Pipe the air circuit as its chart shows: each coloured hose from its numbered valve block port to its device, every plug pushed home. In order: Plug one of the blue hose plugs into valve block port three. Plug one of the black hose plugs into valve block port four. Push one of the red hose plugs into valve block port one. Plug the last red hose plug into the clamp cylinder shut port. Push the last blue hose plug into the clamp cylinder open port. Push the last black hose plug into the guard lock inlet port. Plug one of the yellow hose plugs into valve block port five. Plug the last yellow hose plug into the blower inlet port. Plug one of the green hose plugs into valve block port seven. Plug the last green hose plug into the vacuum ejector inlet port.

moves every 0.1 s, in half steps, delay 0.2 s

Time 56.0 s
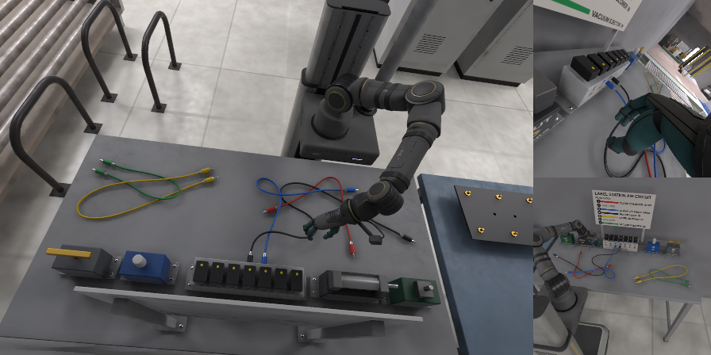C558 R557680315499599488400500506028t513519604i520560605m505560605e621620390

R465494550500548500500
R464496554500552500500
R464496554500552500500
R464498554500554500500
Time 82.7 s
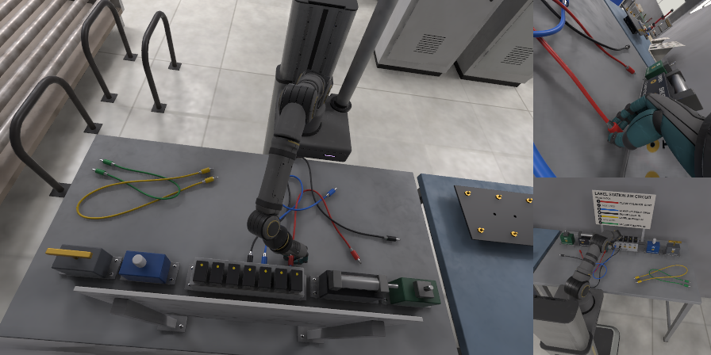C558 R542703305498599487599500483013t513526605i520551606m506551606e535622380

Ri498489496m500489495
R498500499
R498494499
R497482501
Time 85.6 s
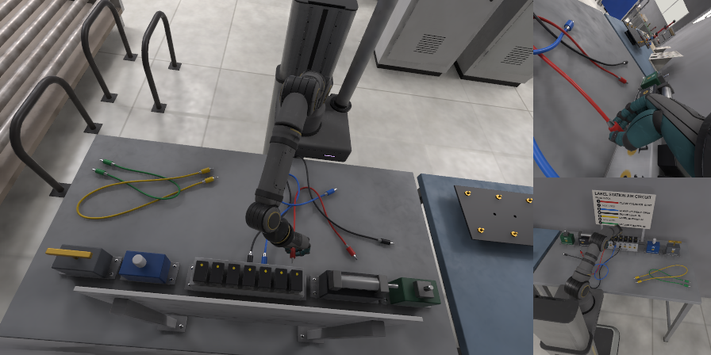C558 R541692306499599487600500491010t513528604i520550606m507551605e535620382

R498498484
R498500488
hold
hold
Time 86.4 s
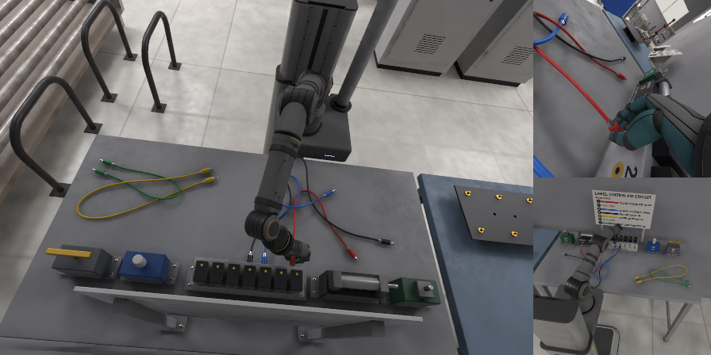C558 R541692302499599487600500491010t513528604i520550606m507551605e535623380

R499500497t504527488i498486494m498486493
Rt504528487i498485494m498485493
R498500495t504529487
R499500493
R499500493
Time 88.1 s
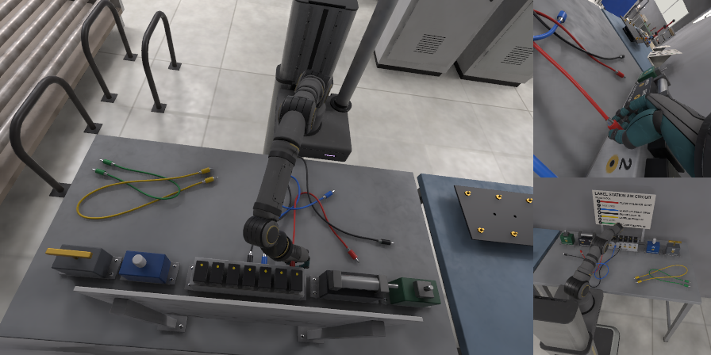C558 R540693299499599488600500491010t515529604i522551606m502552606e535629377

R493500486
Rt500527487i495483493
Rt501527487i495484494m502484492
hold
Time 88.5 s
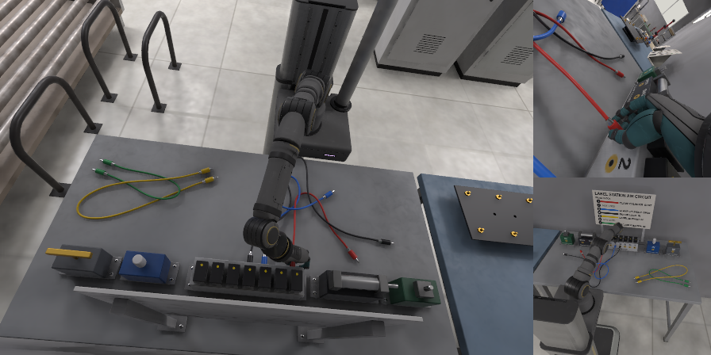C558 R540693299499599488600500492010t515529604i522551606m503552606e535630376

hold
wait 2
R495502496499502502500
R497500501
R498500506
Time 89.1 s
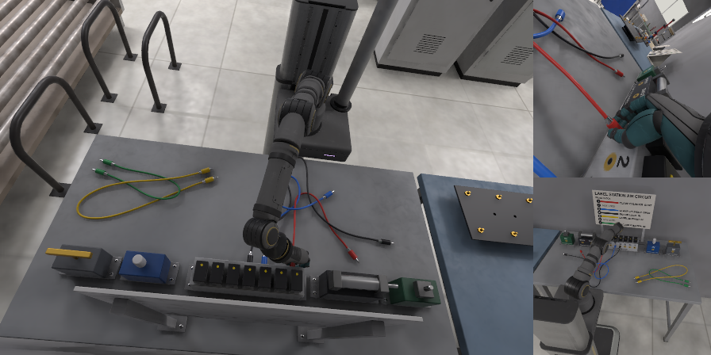C558 R540692298499599488600500491010t517529604i521552606m508552606e535630376

R499500506
R499500506
hold
hold
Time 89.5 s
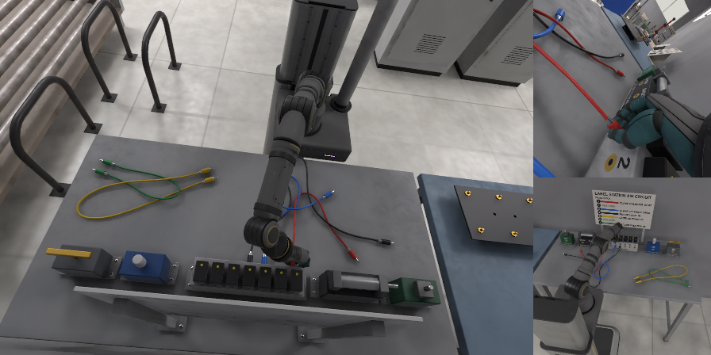C558 R540692298498599487600500490010t516529604i521551606m507552606e535628377

hold
Ri497485494m497483491
hold
Rt501521491i498488496m498487494
Rt500508498i499496499m500495499
R499500502t500499500i500501500m501500500
Rt500499500i499502500m501501500
R498500499t500499500i500502500m501502500
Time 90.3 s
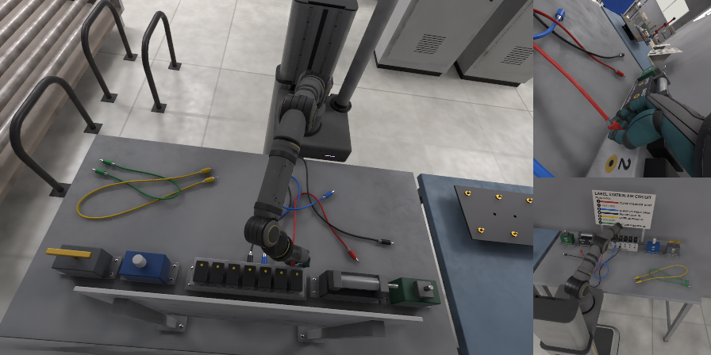C558 R541692299498599487600500490011t515528605i521552606m506552606e535627377

R498496499t500498500i500502500m500502500
R500492500t500495499i500505499m500505499
R505478504500498500500t499492500i499507499m499507499
R511462509500496500500m499505499
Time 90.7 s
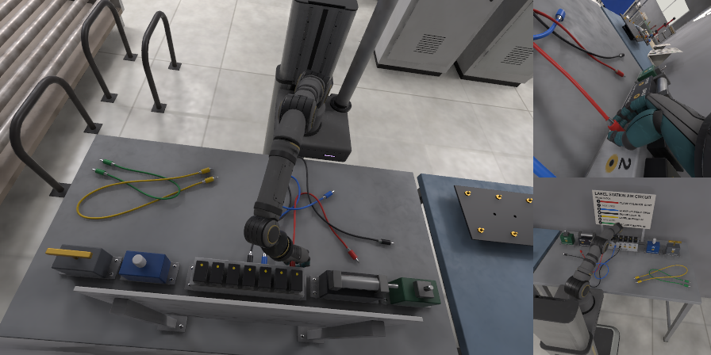C558 R540692299498599487600501490016t515526605i521554606m507555607e535628377

R533448519500488500500t499496500i499503500
R555440528500478500500t499498500m499500500
R583444536500468500500
R600450536500460500500
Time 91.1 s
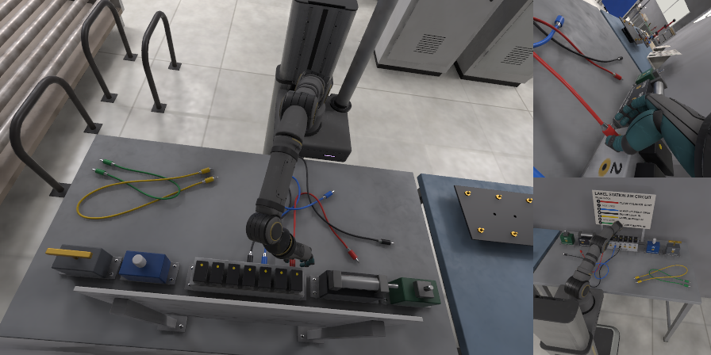C558 R543687300499599487600501494029t514519604i520561605m506561605e537623379

R612464528501454498500
R618478520501452498500e551500487
R619490512501450498500
R619500507500450500500
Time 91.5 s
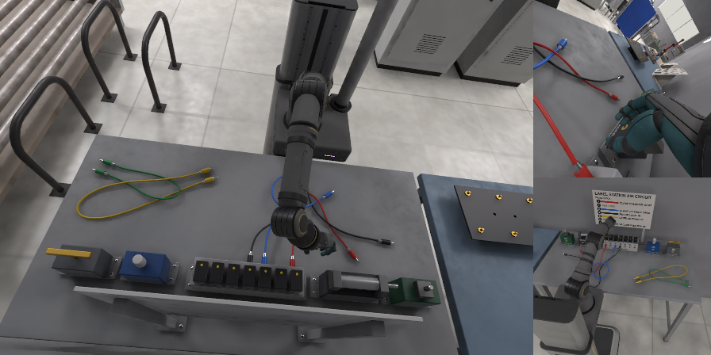C558 R559679305501599487599501515030t513518604i520561605m505560606e543618380

R619514507500452500500
R615528510500454500500
R601544513500460500500
R581552513500466500500
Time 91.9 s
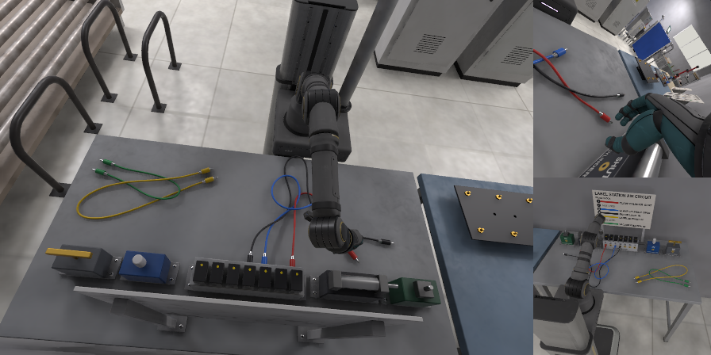C558 R577680307505599488591501540030t513518604i520561605m505560606e552623376

R553550509500478500500
R528540506
R510524502
R504514502
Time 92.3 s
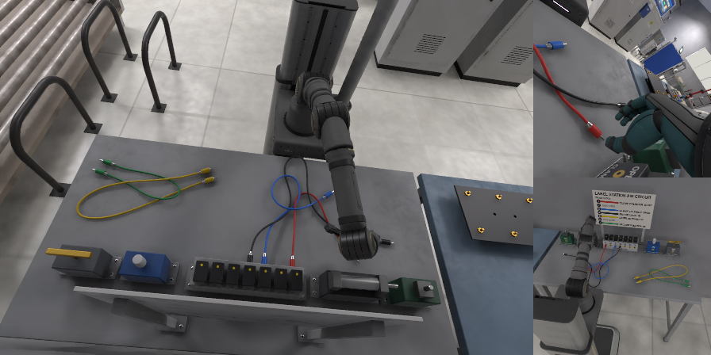C558 R590687308507599489583501556030t513518604i520561605m505560606e557629373

hold
hold
hold
hold
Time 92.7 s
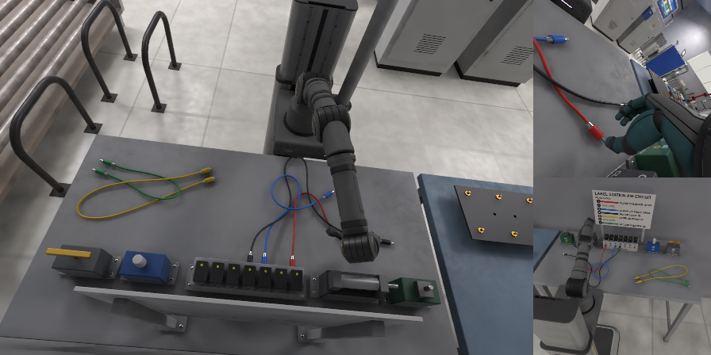C558 R591690309507599489582501557030t513518604i520561605m505560606e557630372

R497506501t500501500i500499500m500499500
R496514505t500508498i500496499m500495498
R494530508501502498500t499502500i500497500m500497500
R493542510501504498500t500505499i500497499m500497499
R493548510t501513497i499493499m500494498
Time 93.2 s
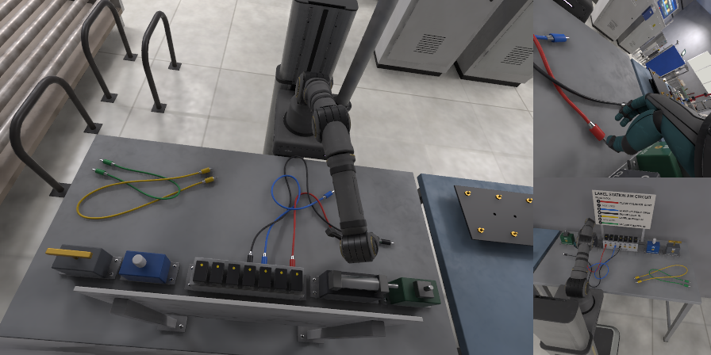C558 R591692309507599489583500556022t513523604i520558605m505557605e557629373

R494546508500504500500t500500501i500499500m500499500
R496542505t500506499i500496500m500496500
R497536503t499493502i501503501m500503502
R497526501m500503501
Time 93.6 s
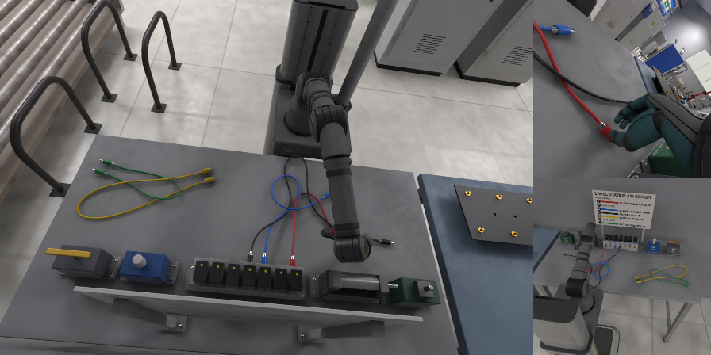C558 R590699310507599489584500555014t513527603i520554605m506554604e555630372

R497518501
hold
hold
hold
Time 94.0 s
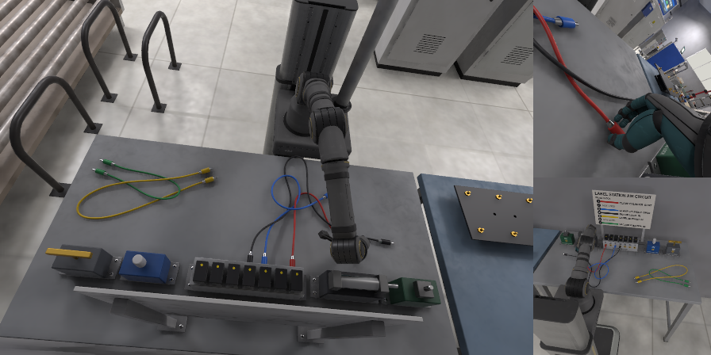C558 R590703311507599489584500554021t512523605i520556605m506557605e555631372

Rt500504500i500497500m500497500
Rt500506500i500495500m500495500
Rt500506500i500495500m500495500
Rt500505500i500494500m500495500
Rt500500499i500494500m500499500
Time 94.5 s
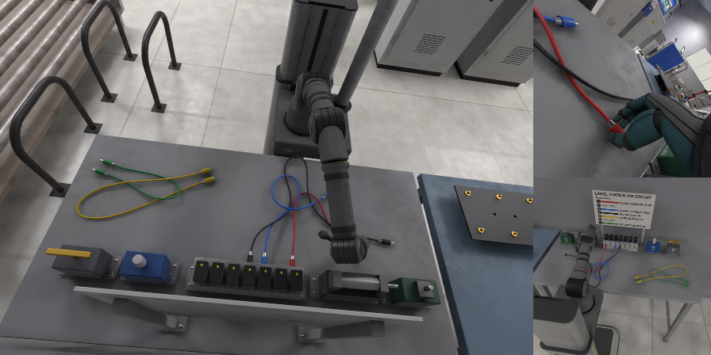C558 R590703311507599489584500554014t512527605i520553606m506553606e555631372

Rt501505499i499497499m500497499
Rt501514496i499495498m499494497
Rt502521492i498492496m499491495
Rt502522491i498491496m499490495
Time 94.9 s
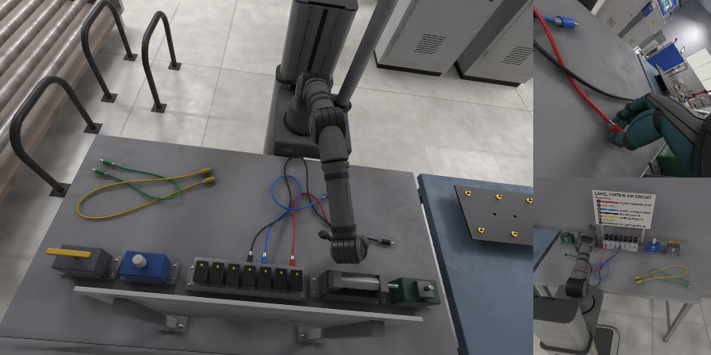C558 R590703311507599489584500554012t512527605i520551606m505552606e555631372

Ri498490497
Ri499489497
hold
Rt502520492
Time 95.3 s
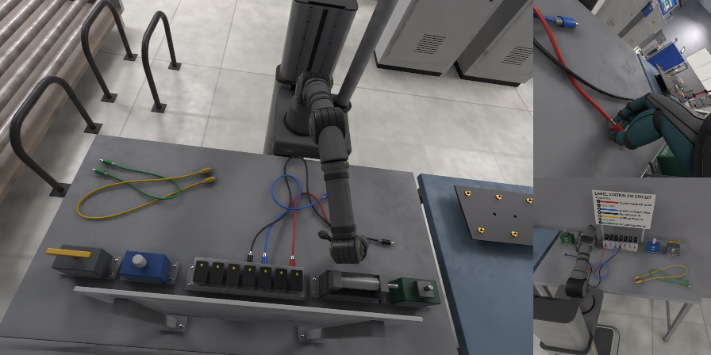C558 R590703311507599489584500554010t512529604i520552606m505552605e555631372

hold
hold
R498494499
R497482501
R495460502500504500500
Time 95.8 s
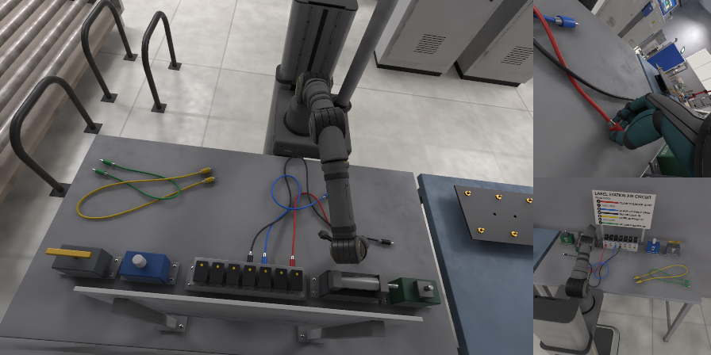C558 R590703311507599489584500554010t512529604i521551606m505552605e555631372

R489436504500510500500
R480416507500520500500
R471408512500530500500
R461416516500540500500
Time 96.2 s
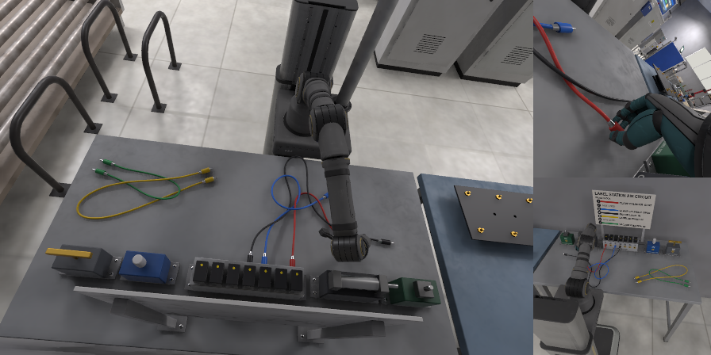C558 R589697311507599489586500552010t512529604i521551606m505552605e554626374

R455434518500546500500
R451460518500550500500
R451480518500552500500
R451496518500552500500
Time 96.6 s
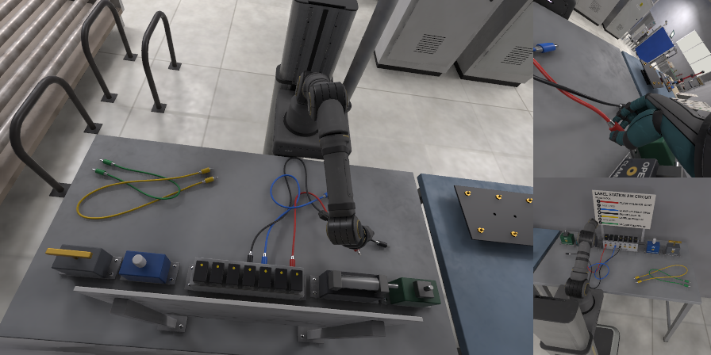C558 R583685313504599487594500533010t512529604i521551606m505552605e550613383

R452506514500550500500
R457516503500542500500
R466526492500534500500
R476526485t503520492i497489495m500490496
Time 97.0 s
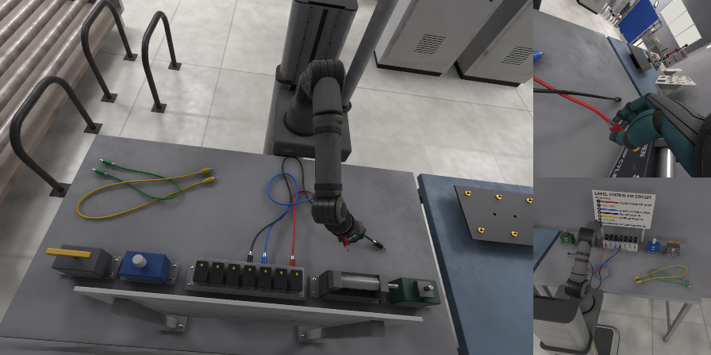C558 R576684315501599486600500506010t512529604i521551606m505552605e548606389

R487522484500512500500
R492516488
R497510492
R498506495
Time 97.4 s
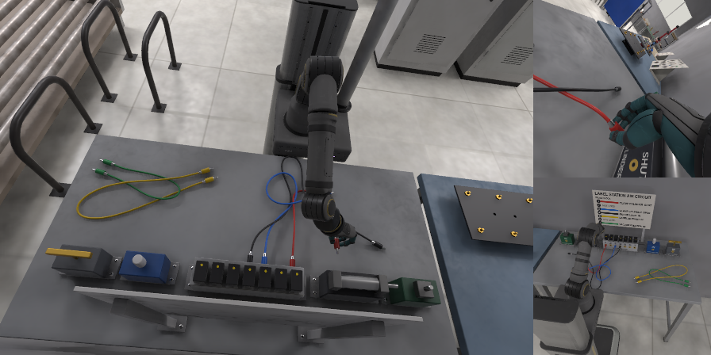C558 R572688313499599487600500494010t512529604i520551605m506552605e547607388

hold
hold
hold
R499502493
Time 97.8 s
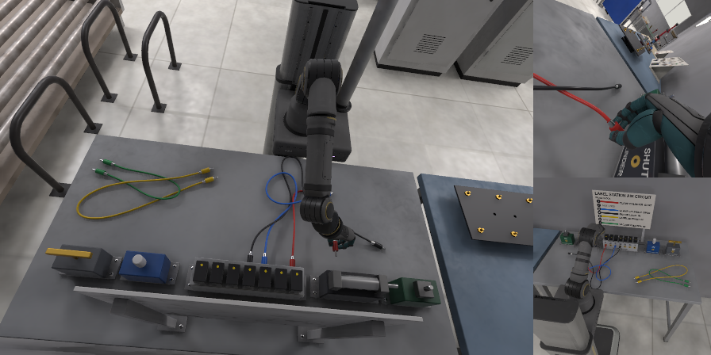C558 R572689312499599487600500493010t512529604i520551605m506552605e547608388

R497506486501502498500
R496512474503506499500
R495516465503508499500
R496516459502508501500
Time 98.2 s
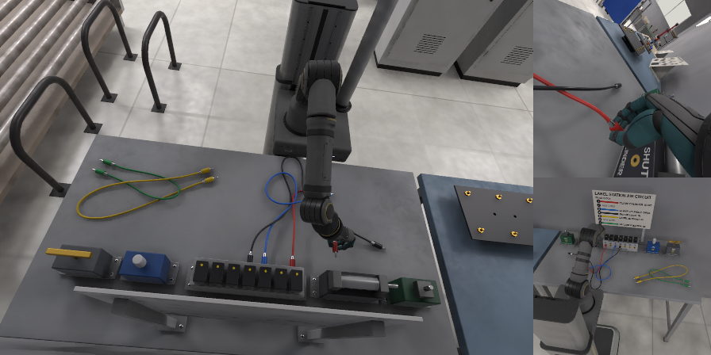C558 R572689311499599487600500493010t512529604i520551605m506552605e546610386

R494516458502508501500
R494510463
R496506470
R498502475
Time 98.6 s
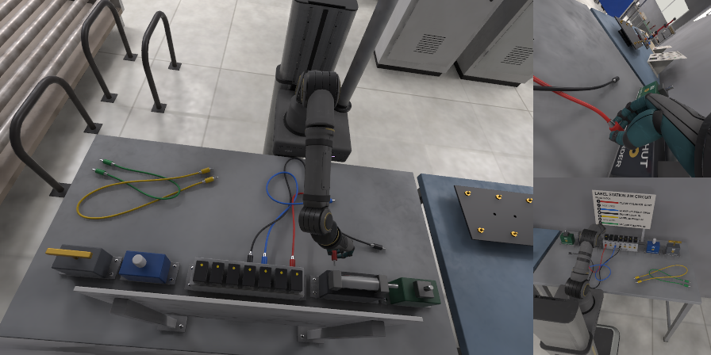C558 R571692305498599488599500488010t512529604i520551605m506552605e547615382

R498500480
R498500484
R497498488
hold
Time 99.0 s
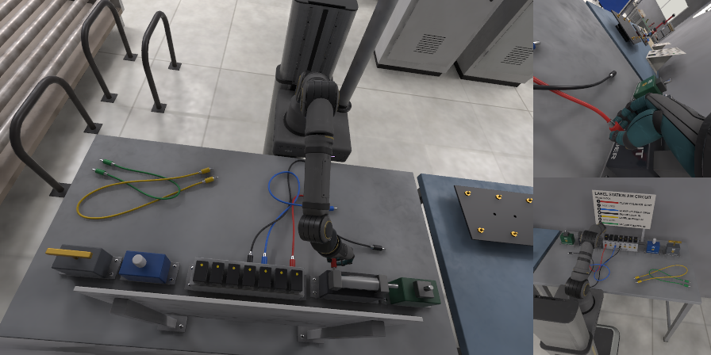C558 R571693301498599489599500488010t512529604i520551605m506552605e547618379

R498498495
hold
hold
hold
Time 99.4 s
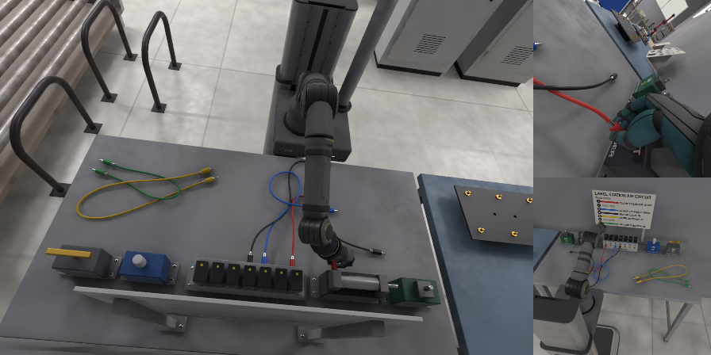C558 R571693300498599488599500488010t512529604i520551605m506552605e547619379

hold
hold
Rt504526488i498486495m499486494
R497500497t504528487m499485493
R498500495m498485493
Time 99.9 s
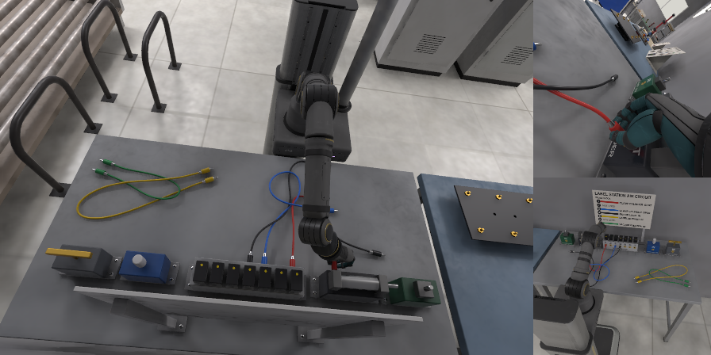C558 R571693300498599488599500488010t512529604i520551605m506552605e547619379

Ri497486494
R499498493
R498498490
R495500487
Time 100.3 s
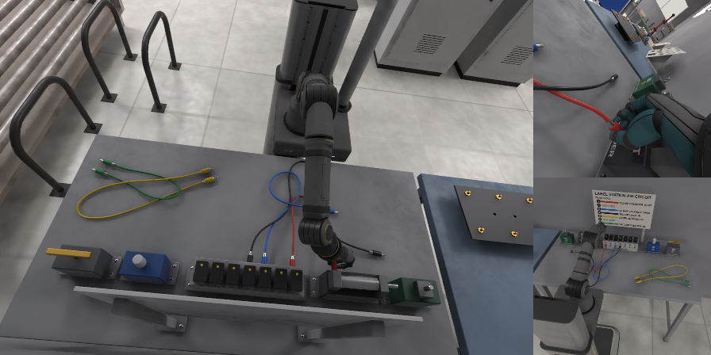C558 R571693300498599488599500488010t512529604i520551605m505552605e547619379

R493500486
R491502485
R488502482
R487502484
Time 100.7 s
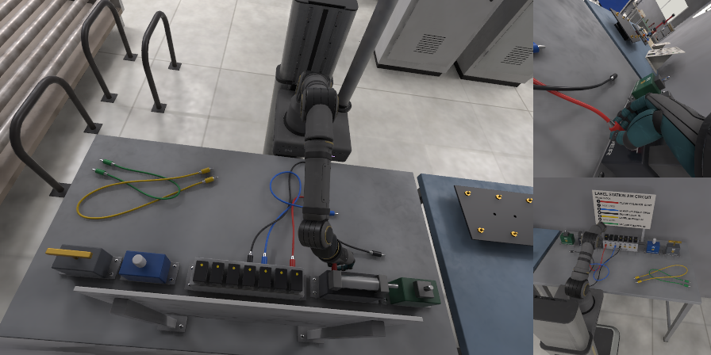C558 R571693299498599489599500488010t512529604i519551605m505552605e547621378

R486502483
hold
R490502487
R493500486
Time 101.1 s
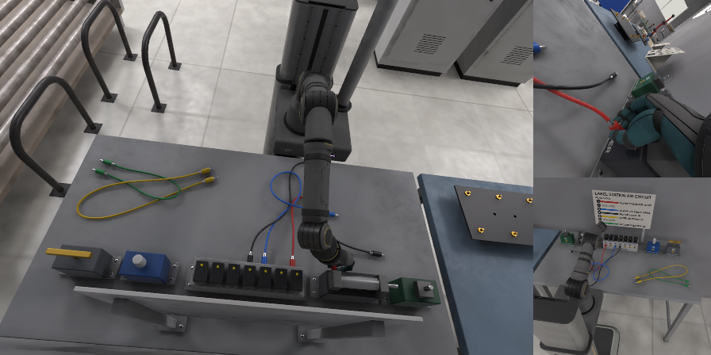C558 R570693298499599489599500489010t513530604i520552605m505553606e547623377

R496500485
R493502486
R493502486
hold
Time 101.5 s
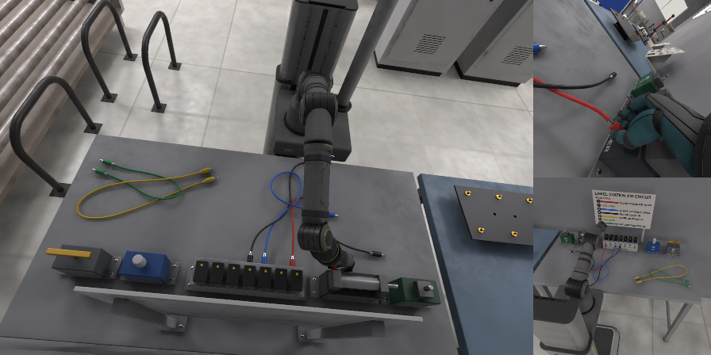C558 R570693297499599489599500488010t514530604i520552605m505553606e547623376

Rt501526488i498484494m499484492
hold
hold
R492502492
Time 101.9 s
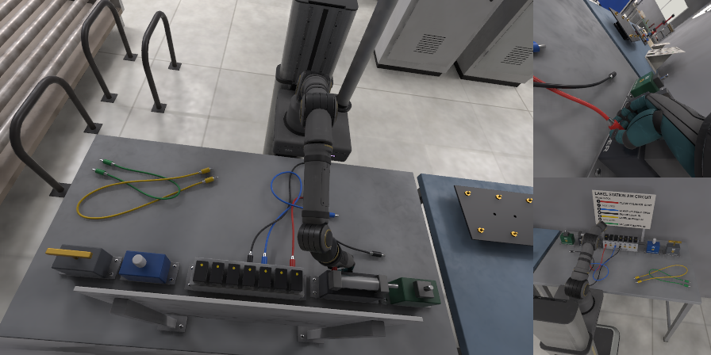C558 R570693297499599489599500488010t514530604i521552605m503553606e547624376

R494500498
R497500503
R499500508e505484504
Re507486505
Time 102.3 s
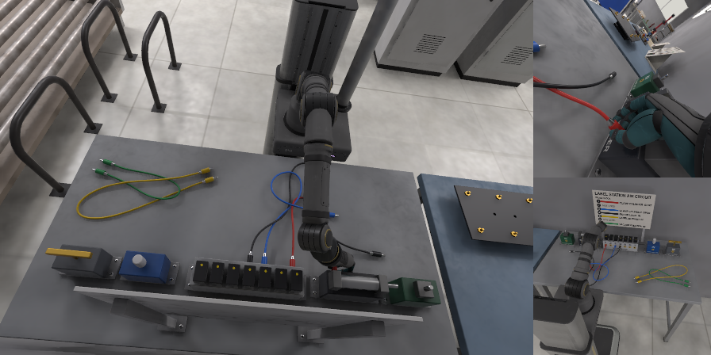C558 R570693297498599489599500488010t514530604i521552605m503553606e547623377

hold
hold
Rt502527488m502483492
hold
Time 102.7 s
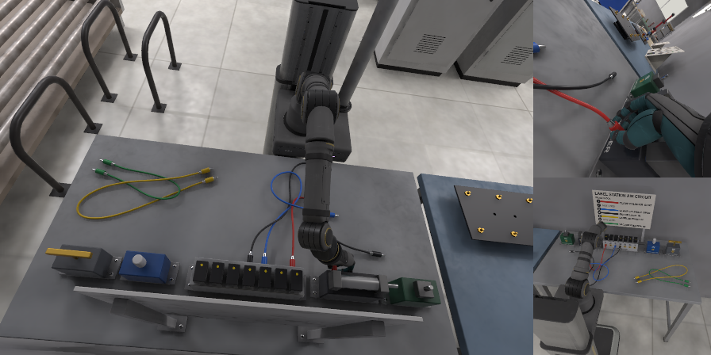C558 R570693297498599488599500488010t512529604i521551605m502552606e548621377

hold
Rt501514495i498492497m501491496
Rt500501500i500501500m499500500
R497500501t500499500m499501500
Rt500499500i500502500m499502500
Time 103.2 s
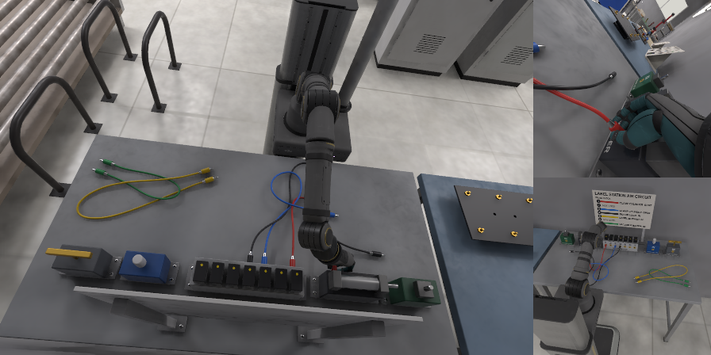C558 R570693297498599488599500487011t512528605i521551605m504552606e548621377

Rt500499500i500502500m499502500
Rt500498500i500503500m499502500
Rt501491500i500507500m500508500
Rm502506499
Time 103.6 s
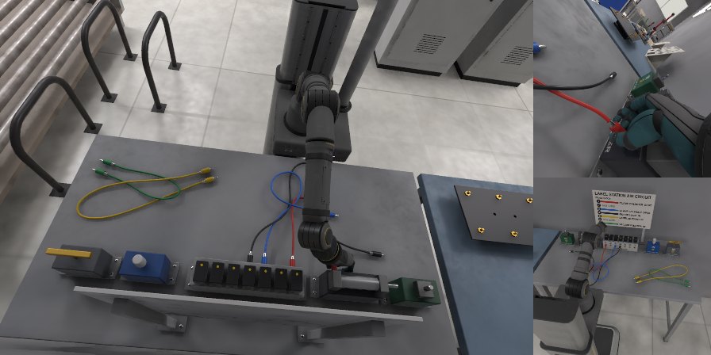C558 R570693298498599488599500487016t511526605i521554605m502556606e548621377

Rt501494500i499504500m502503499
Rm502500500
Rm501499500
hold
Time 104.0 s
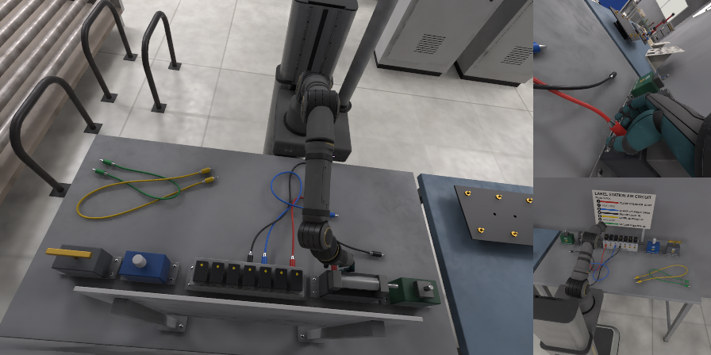C558 R570693297498599488599500487029t512518605i520560605m505560605e548621377

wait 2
R500498500
hold
R500490500
R500478504
R500464515
R501452533
R502448555
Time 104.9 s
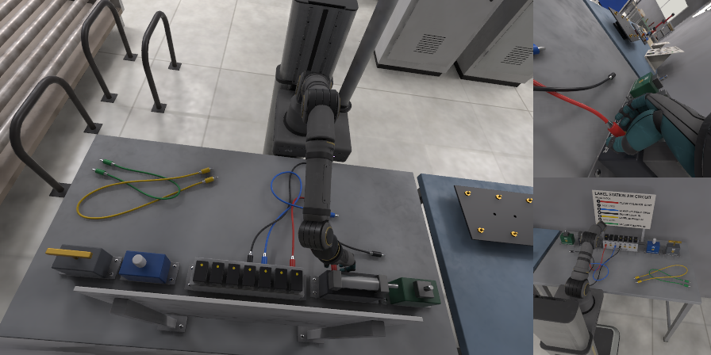C558 R570690298498599488599500487029t512518605i520560605m505560605e548619378

R504448576
R505454580
R505466570
R503478549
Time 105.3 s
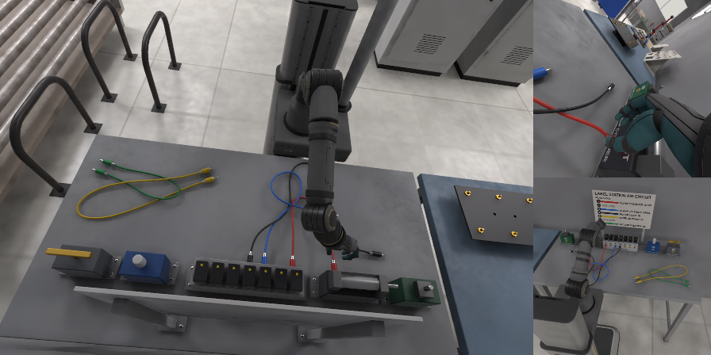C558 R571682308498599488599500487029t513518605i520560605m505560605e548608387

hold
hold
hold
hold
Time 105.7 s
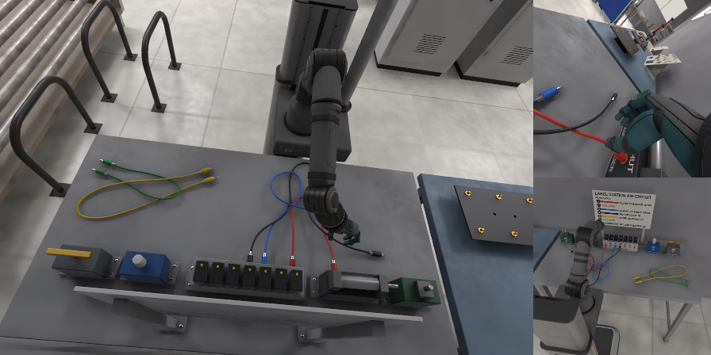C558 R572680314498599488599500487029t513518605i520560605m505560605e548604392

hold
B500504500
B500515500
B500530500
B499544500
